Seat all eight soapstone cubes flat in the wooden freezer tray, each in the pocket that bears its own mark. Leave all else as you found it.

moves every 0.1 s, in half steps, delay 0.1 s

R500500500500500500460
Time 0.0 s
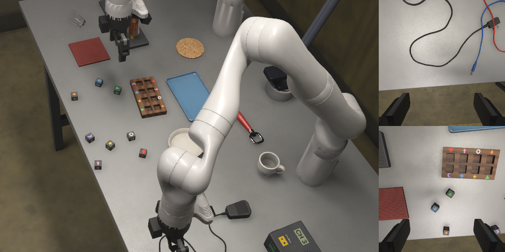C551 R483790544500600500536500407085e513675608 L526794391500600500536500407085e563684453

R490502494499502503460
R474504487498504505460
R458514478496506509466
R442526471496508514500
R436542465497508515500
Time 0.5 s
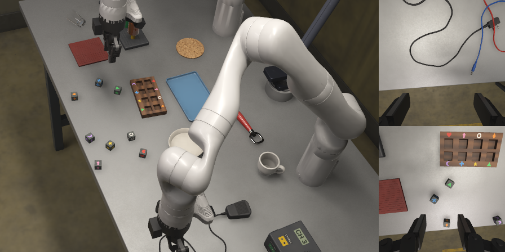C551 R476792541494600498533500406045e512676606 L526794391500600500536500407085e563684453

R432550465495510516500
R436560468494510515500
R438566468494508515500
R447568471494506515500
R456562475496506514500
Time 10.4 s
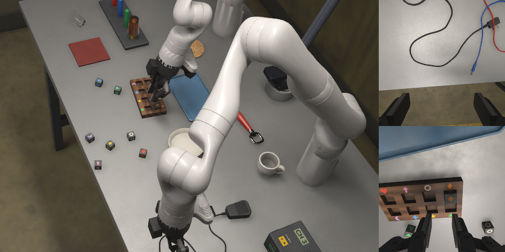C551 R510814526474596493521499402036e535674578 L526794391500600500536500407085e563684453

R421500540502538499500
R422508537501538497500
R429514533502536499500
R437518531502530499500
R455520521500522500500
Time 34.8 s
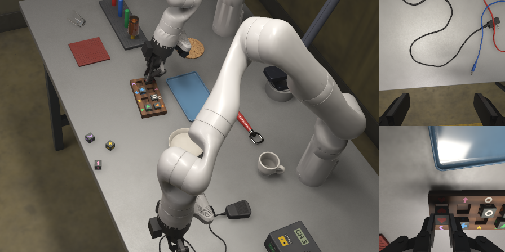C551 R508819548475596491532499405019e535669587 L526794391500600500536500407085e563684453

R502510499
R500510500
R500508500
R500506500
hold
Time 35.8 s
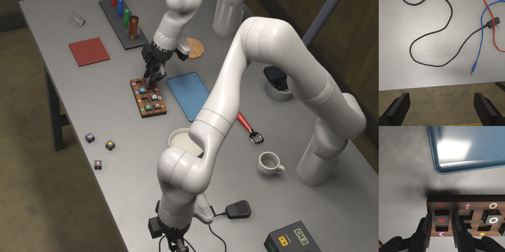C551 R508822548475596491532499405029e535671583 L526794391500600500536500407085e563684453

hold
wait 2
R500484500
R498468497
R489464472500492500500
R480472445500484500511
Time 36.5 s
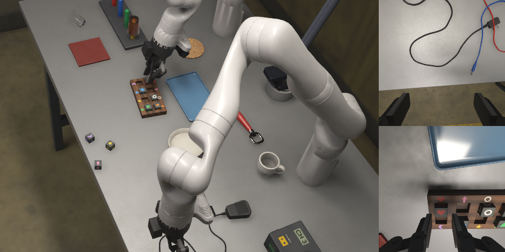C551 R508817547475596491533499405029e535669587 L526794391500600500536500407085e563684453

R468480419500478500500
R463488406502476499500
R461494398500474500500
R462498397500472500500
R461502398500472500500
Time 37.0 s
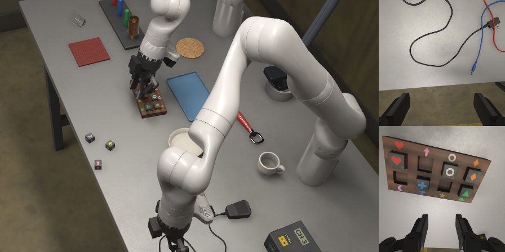C551 R498813523478596486553500415040e523676587 L526794391500600500536500407085e563684453

R461502398500472500500
R460508401500472500500
R462510400498474501500
R467514409499476503500
R472516419499478503500
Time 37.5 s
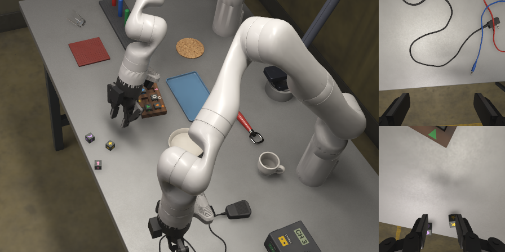C551 R488815496483597481573500432040e508693578 L526794391500600500536500407085e563684453

R478518441498484501500
R485518462498490501500
R495510482
hold
R497498499
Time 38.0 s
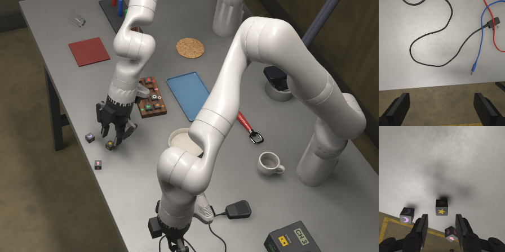C551 R484819484484597479580500440040e504705570 L526794391500600500536500407085e563684453

R498498501500500500500
hold
hold
R499518498
R499532498500500500474
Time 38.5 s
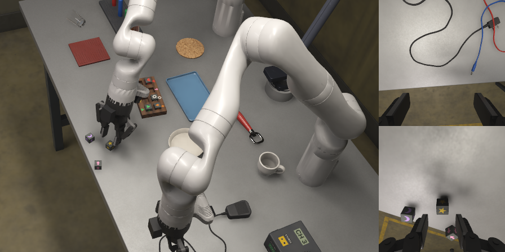C551 R483819484484596479580500440040e504705570 L526794391500600500536500407085e563684453

R502528499
R501508497
hold
hold
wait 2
R501488502500500500490
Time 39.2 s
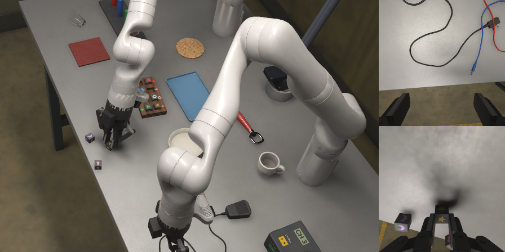C551 R483823484484596479580500441019e503707569 L526794391500600500536500407085e563684453

R502472503500502500500
R507454517500508500500
R519454538500514500500
R530462561500522500500e545424530
R540470579500530500500e558418529
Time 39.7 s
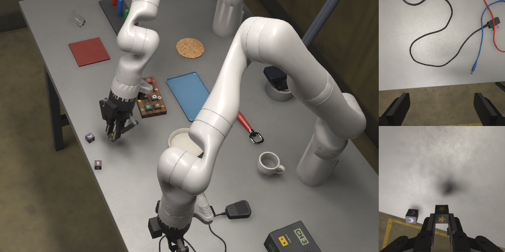C551 R486814490482596480575500434019e509695574 L526794391500600500536500407085e563684453

R548480588500534500500e564422528
R547490591502536499500e564434524
R545498592502536499500
R546504589500534500500
R544512581500530500500
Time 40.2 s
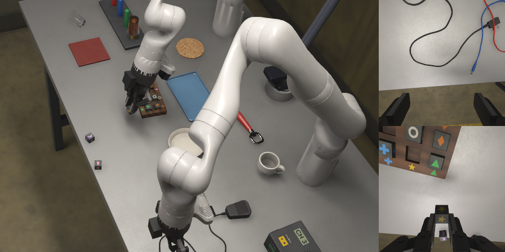C551 R498810512477596486552500415019e523680580 L526794391500600500536500407085e563684453

R538516571502526499500
R527518551502520499500
R516518532500512500500
R506512515502506499500
R502504503
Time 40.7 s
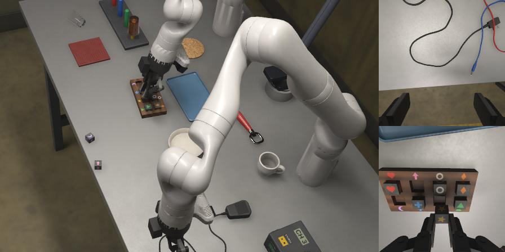C551 R506815528475596491532500405019e533674580 L526794391500600500536500407085e563684453

hold
hold
hold
R500504500498500501500
R500510500
R500512500
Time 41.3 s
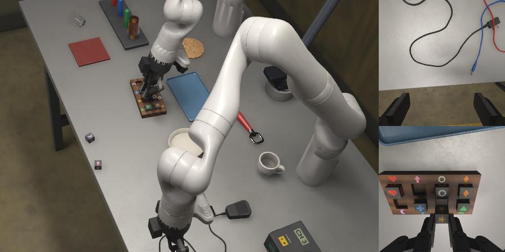C551 R507816529475596491532500405019e533674579 L526794391500600500536500407085e563684453

R500510500
R500510500
R500510500
R500510500
R502510499
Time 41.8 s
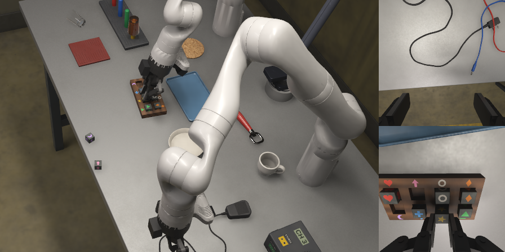C551 R506819529475596491532500405019e533675577 L526794391500600500536500407085e563684453

R500510500
R500506500
R500504500
R500504500500500500510
hold
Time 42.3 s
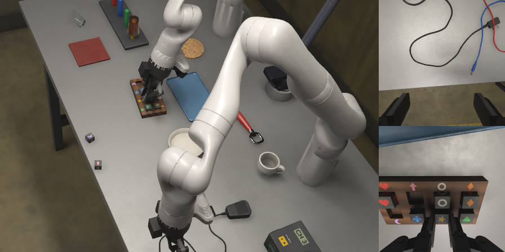C551 R507821529475596491532500405019e533676576 L526794391500600500536500407085e563684453

hold
hold
hold
hold
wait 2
R500482500
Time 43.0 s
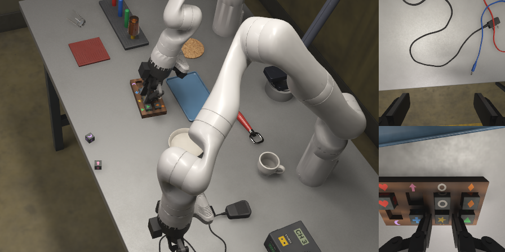C551 R507821529475596491532500405029e533677575 L526794391500600500536500407085e563684453

R496466498
R478462478500494500500
R461474460500486500511
R441482441500482500500
R430490429502478499500
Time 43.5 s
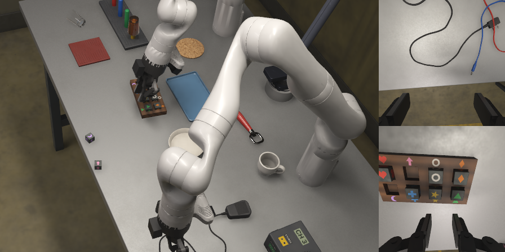C551 R501814523475596489538500408037e530675580 L526794391500600500536500407085e563684453

R424494423502476499500
R425502425500476500500
R427506424500476500500
R428510426500476500500
R431512431498478501500
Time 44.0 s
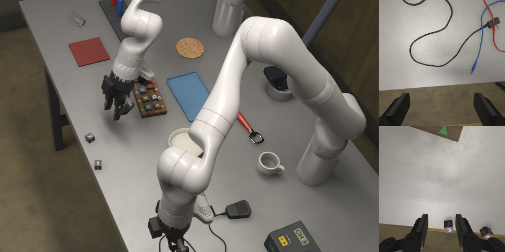C551 R480813502479597485558500419040e512689578 L526794391500600500536500407085e563684453

R440518440498482501500
R457520457498486501500
R474520474498492501500
R488512486
hold
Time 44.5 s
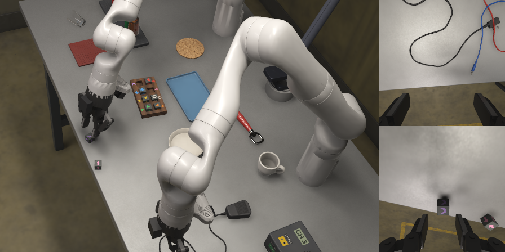C551 R468818490481597482569500427040e502705572 L526794391500600500536500407085e563684453

hold
hold
R500516500
R499530498500500500474
R500530500
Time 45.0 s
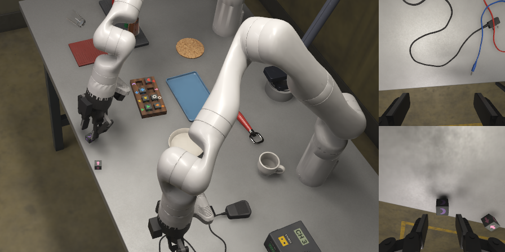C551 R468820489481596482569500427040e502706572 L526794391500600500536500407085e563684453

R500510500
hold
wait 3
R500500500500500500490
hold
hold
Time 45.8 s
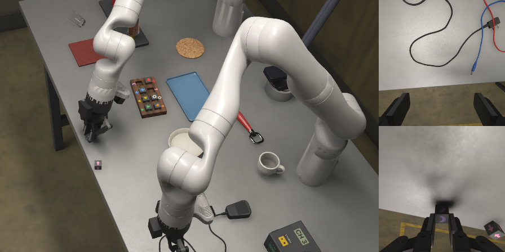C551 R468823489481596482569500427019e501708571 L526794391500600500536500407085e563684453

R500486500
R502470503
R511456519500504500500
R524456542502510499500
R537464564500514500500
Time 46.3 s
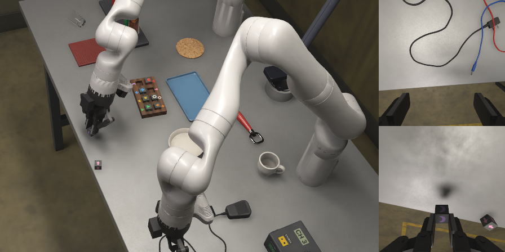C551 R470816493481596482567500426019e502704573 L526794391500600500536500407085e563684453

R546472582500518500500
R553484589500520500500
R554488591500520500500
R553492594499520498500
R553498594501520497500
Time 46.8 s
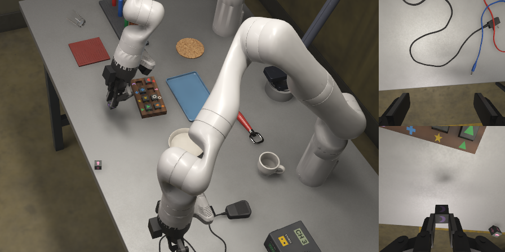C551 R483810515477596485553500415019e513684584 L526794391500600500536500407085e563684453

R554504591502520499500e557452523
R553508589500518500500
R549512583500518500500
R543514572500516500500
R531516551502510499500
